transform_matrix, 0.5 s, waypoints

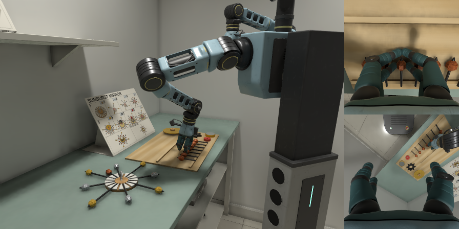R 322 40 443, 0 0 -100, 0 100 0, 112, tips 19 -66 131, 19 66 131, -19 66 131, -19 -66 131. L 294 292 29, 12 12 -99, 74 -67 1, 0, tips 19 7 128, 19 -6 127, -19 -17 131, -19 16 131. Base. Camera -693 732 464, 91 -35 -24, -36 -93 1
right matrix: -1.000 0.000 -0.002 0.322 0.000 1.000 -0.002 0.040 0.002 -0.002 -1.000 0.443; gripper: 0.112; thumb: 0.019 -0.066 0.131; index: 0.019 0.066 0.131; middle: -0.019 0.066 0.131; ring: -0.019 -0.066 0.131
left matrix: 0.658 0.744 0.119 0.294 0.733 -0.669 0.124 0.292 0.171 0.005 -0.985 0.029; gripper: 0.000; thumb: 0.019 0.007 0.128; index: 0.019 -0.006 0.127; middle: -0.019 -0.017 0.131; ring: -0.019 0.016 0.131
base: 0.000 0.000 0.000

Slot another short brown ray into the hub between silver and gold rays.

right matrix: -1.000 0.000 -0.001 0.322 0.000 1.000 -0.001 0.040 0.001 -0.001 -1.000 0.443
left matrix: 0.658 0.743 0.119 0.293 0.733 -0.669 0.124 0.296 0.172 0.005 -0.985 0.055; index: 0.019 -0.006 0.128; middle: -0.019 -0.006 0.127; ring: -0.019 0.004 0.127
